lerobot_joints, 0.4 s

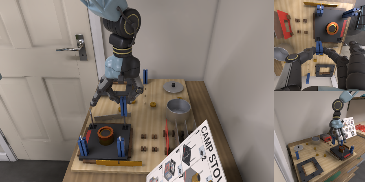R joints 20 38 40 114 -34 43 -133, 632 111 179, -5 0 -100, -99 12 5, 15, tips 0 -21 175, 30 102 173, 0 18 177, -30 95 176. Torso joints 588. Base. Camera 646 -483 634, 5 81 -58, 100 -7 -2
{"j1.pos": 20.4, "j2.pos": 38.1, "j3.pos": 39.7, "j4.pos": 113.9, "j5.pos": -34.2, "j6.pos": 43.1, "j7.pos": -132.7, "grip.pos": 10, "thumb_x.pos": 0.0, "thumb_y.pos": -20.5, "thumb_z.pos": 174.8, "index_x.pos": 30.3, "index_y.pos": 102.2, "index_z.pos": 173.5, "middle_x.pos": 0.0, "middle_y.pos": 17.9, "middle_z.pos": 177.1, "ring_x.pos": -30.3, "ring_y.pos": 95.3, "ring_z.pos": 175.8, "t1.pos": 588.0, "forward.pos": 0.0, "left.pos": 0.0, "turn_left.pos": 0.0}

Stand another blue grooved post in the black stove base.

{"j1.pos": 19.3, "j2.pos": 39.6, "j3.pos": 38.2, "j4.pos": 114.2, "j5.pos": -35.7, "j6.pos": 41.4, "j7.pos": -131.6, "grip.pos": 0, "thumb_x.pos": 0.0, "thumb_y.pos": -0.7, "thumb_z.pos": 166.2, "index_x.pos": 30.3, "index_y.pos": 101.9, "index_z.pos": 173.7, "middle_x.pos": 0.0, "middle_y.pos": -14.0, "middle_z.pos": 161.1, "ring_x.pos": -30.3, "ring_y.pos": 95.0, "ring_z.pos": 175.9, "t1.pos": 587.9, "forward.pos": -0.1, "left.pos": 0.0, "turn_left.pos": 0.0}
